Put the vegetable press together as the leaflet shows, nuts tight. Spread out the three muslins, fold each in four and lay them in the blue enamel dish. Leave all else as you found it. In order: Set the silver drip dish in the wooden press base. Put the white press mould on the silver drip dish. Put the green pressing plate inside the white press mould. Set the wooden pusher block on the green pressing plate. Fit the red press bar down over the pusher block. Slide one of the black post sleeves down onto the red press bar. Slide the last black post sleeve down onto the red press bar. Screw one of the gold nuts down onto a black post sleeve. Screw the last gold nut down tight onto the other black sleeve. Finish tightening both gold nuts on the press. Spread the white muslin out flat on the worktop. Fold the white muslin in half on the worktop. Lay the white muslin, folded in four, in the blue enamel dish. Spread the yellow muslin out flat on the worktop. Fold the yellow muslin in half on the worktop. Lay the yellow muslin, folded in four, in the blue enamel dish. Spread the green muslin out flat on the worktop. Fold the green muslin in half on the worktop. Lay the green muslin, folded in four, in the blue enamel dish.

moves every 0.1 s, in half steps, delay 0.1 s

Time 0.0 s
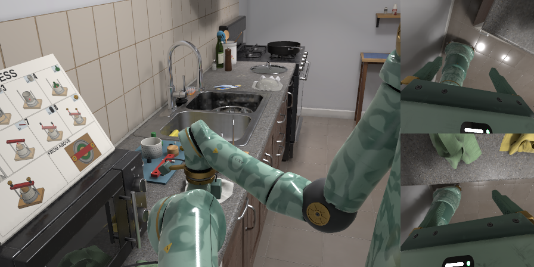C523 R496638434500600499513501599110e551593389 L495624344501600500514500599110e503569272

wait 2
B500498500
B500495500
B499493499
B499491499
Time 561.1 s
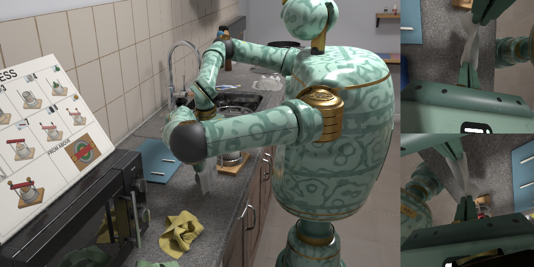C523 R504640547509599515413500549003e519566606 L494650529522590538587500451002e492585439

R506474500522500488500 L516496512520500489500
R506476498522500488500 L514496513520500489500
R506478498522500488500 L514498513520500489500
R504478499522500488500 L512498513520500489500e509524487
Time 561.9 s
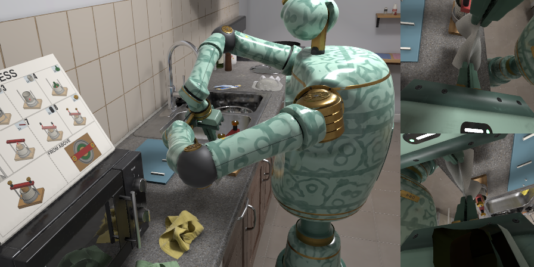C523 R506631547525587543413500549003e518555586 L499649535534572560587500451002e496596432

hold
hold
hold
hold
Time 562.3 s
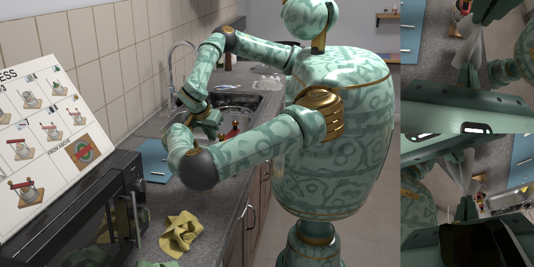C523 R506630547526585546413500549003e518555583 L500649535535570562587500451002e497598432

hold
hold
hold
R501500498
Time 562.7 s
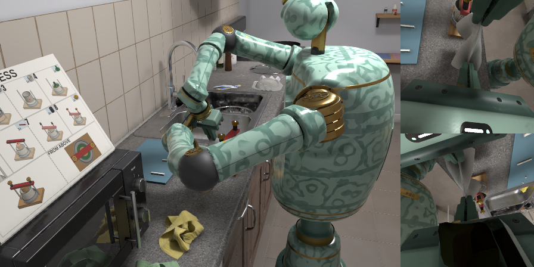C523 R506630547526585546413500549003e518555583 L500649535535570562587500451002e497598432

R504504491 L502504491
R506510482 L504510482
R505518470 L505518470
R504524462 L503522462
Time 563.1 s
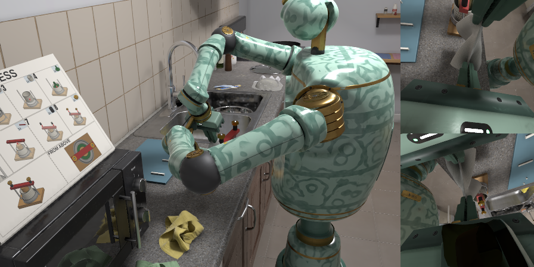C523 R507632544526585546413500549003e518556582 L500650533535570562587500451002e497598430

R502530467498498501500 L501528463498498501500
R498534476497494503500 L498532469496496501500
R492534492495484503500 L495528483496488501500
R484530502494476502500 L492526492496478501500
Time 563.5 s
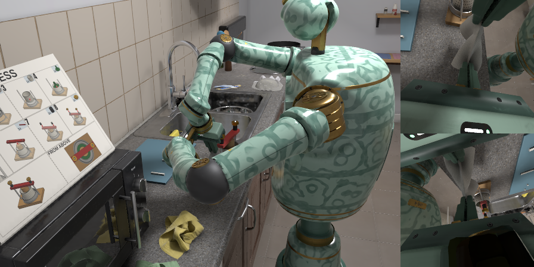C523 R506639538524586545411500546003e516561576 L500657526534571562588500453002e501600425

R477528508494474502500 L489524497497474503500
R471528510497474503500 L487524499497472503500
R470530510495472503500 L486524502494474502500
R470534512492472502500 L485526504494474502500e495496505
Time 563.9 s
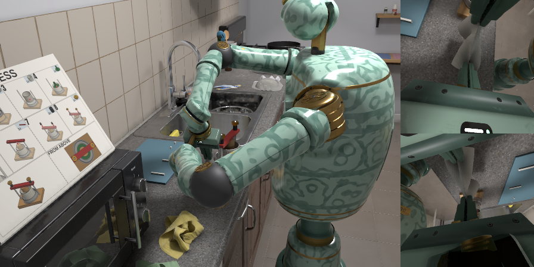C523 R501645539514588546404500529003e515567577 L497662525520573565596500470002e503601422

R469536516492474502500 L484530508492474502500
R470536518492476502500e495546530 L480532511492474502500
R470534518492476502500 L478532512492474502500
R470534518492476502500 L478530510492474502500
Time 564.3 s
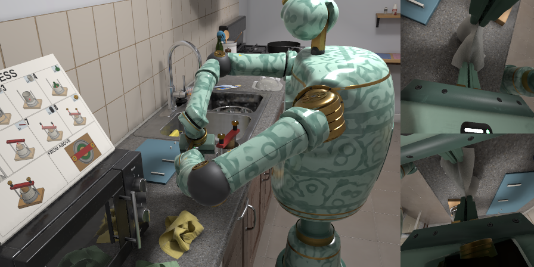C523 R493654543504591542400501508003e513578584 L493670527506577563600499491002e501602425

R468534519492478502500 L480528509490474501500
R468534519488478501500 L480524509490476501500
R468536519484478500500 L482520509485478500500
R470534518481482499500 L484516508481482499500
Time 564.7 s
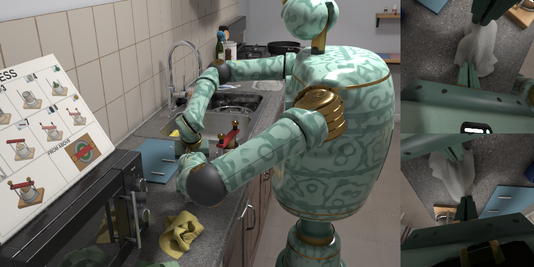C523 R487660546498593536400501493003e514585590 L489675529496581558600500507002e500605429

R470532520481482497500 L484514508479482497500
R470532520479482497500 L484512508479482497500
R470532520479482497500 L482510509481482497500
R470532518479484497500 L482506509481484497500
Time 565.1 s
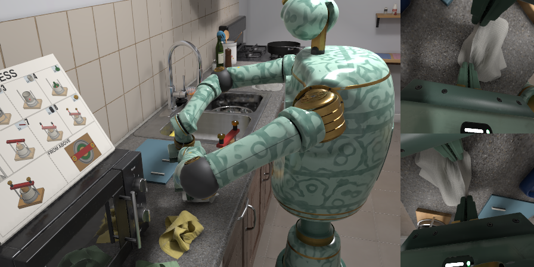C523 R480668550497598521402501480003e517594599 L485678531492589545598499520002e497605437

R470530518479490497500 L480504509476488496500
R470530518476496496500 L476502510474494494500
R470530518474496494500 L472500513473496493500
R472528518476496494500 L472500513476498494500
